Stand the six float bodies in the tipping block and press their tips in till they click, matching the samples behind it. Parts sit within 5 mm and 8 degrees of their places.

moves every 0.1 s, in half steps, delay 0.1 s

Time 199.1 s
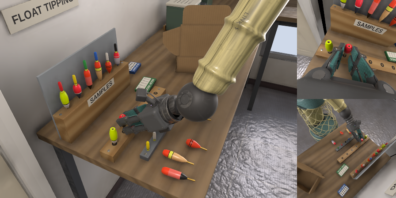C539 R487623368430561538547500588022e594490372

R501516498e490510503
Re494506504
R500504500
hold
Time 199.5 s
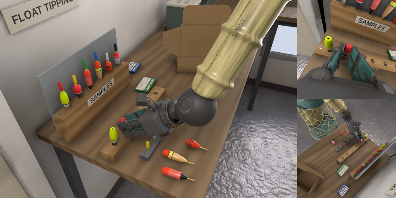C539 R487625367430561538548500588022e592492373

hold
R500500500500498500514
hold
hold
hold
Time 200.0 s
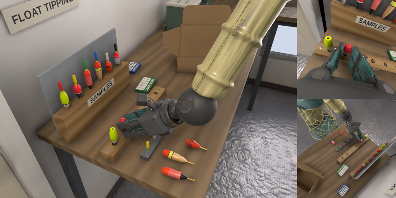C539 R487626368430561537547500588034e592492374

R501498498
hold
hold
hold
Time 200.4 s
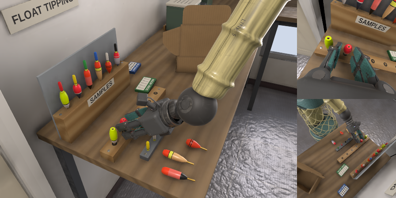C539 R487625368430561537547500588036e592492373

R505496498498500495500
R511492494496500490500e511476472
R520486487490500481500
R527482481487500473500
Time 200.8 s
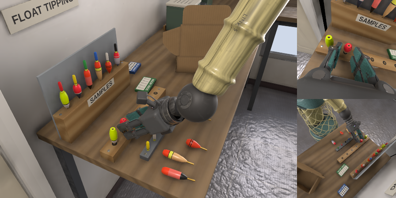C539 R488625367432564536547500588036e593490371

R525482480488500476500
R520486482491500479500
R514492486491500479500e508474421
R512490486490500481497e512486475
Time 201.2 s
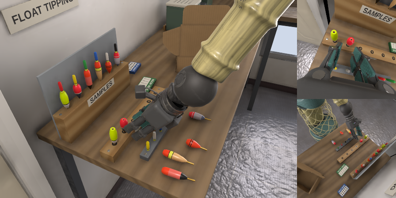C539 R494622363444578530546499589036e597480354

R516492483488500480500e518500552
R518494481487500478500
R521496480487498473500
R524496473487498469500
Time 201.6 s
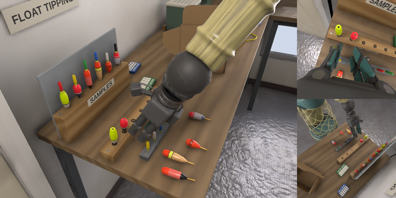C539 R497620359457587523546500589033e601479361

R523496468484498465500
R523494468482498465500e495554593
R523496468482500465500e488552573
R523496468484500465500e481550553
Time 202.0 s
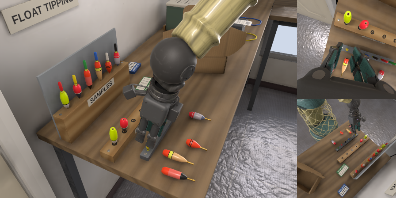C539 R501618353479597512544499590033e602489383

R522498468484498465500
R522500468484498465500
R521502470484498465500
R521502470484498464500
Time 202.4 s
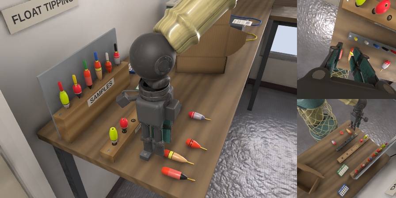C539 R507617345507600498543499590033e598498391

R521506474484500464500e464552516
R520510476484500465500
R521516480484500465500
R520522482484498465500
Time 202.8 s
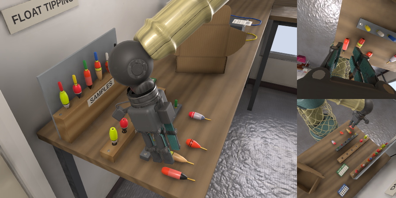C539 R511618339533593486542499591033e590508394

R519528486485498468500
R514528491487500473500
R511522494491500479500
R509514495494500487500e484532507
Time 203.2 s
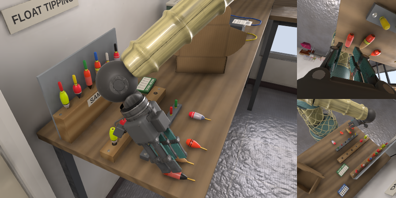C539 R514623337551583477541500591033e582520395

R505506498497500492500
hold
hold
R501500498
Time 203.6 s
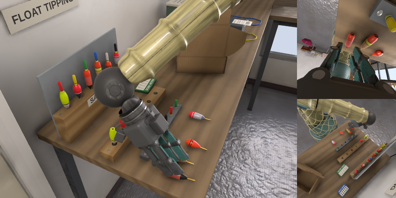C539 R516625336556579475541500591033e580524396

hold
R503506499
R505514498498498499500
R507522499
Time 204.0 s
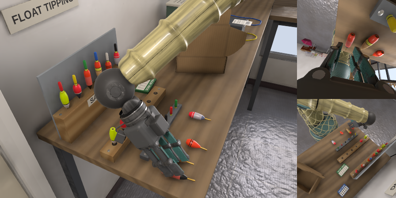C539 R516626336557579475541500591033e580524396

R504528501500498500500
R500524500
R498516499
R500508500
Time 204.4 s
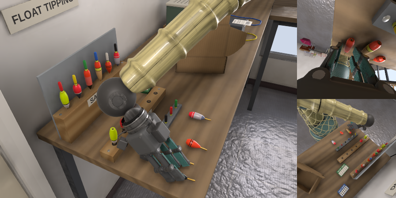C539 R517631336557578475540500592033e579527396

hold
hold
R499500497500500500481
hold
R500500500
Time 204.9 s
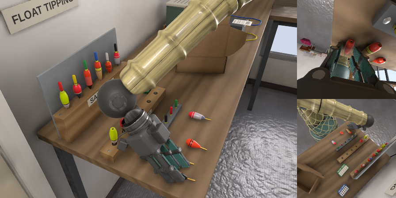C539 R517632336557578475540500592033e578527396

hold
hold
hold
R500492500503500503494
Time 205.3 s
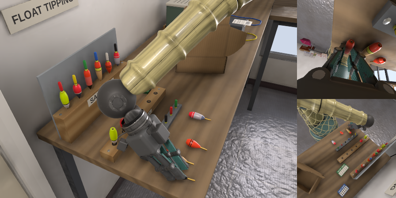C539 R517632336557578475540500592018e578527396

R500484500505500509500
R499472504510502519500
R494464509513502527500e541442506
R493462517515500532500
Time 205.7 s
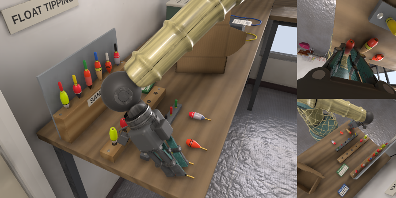C539 R516628337549585479541499591018e581522396

R490468524515500534500
R487472532516502535500
R486474535517502533500
R485476537517502533500e546450499
